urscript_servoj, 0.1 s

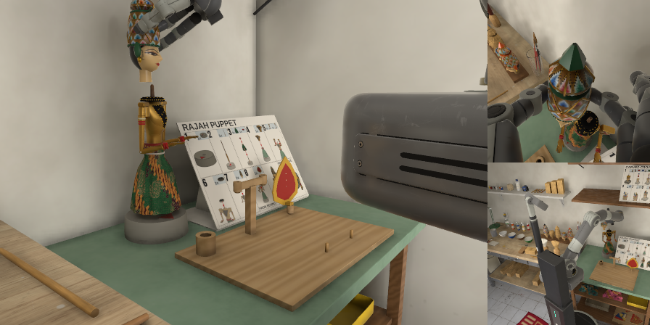R joints 25 32 22 86 35 67 -29, 753 109 477, 36 76 -53, 90 -43 0, 52, tips 0 -39 175, 30 95 176, 0 36 178, -30 95 176. Torso joints 825. Base. Camera -54 386 347, 83 -53 -19, -54 -84 0
servoj([0.4448, 0.5633, 0.3891, 1.4933, 0.6178, 1.1645, -0.5070])
rq_move(167)
set_thumb([0.000, -0.039, 0.175])
set_index([0.030, 0.095, 0.176])
set_middle([0.000, 0.036, 0.178])
set_ring([-0.030, 0.095, 0.176])
set_torso([0.825])
set_base([0.000, 0.000, 0.0000])

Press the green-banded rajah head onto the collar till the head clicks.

servoj([0.4431, 0.5666, 0.3877, 1.4860, 0.6134, 1.1685, -0.5041])
rq_move(192)
set_thumb([0.000, -0.018, 0.170])
set_middle([0.000, 0.002, 0.167])
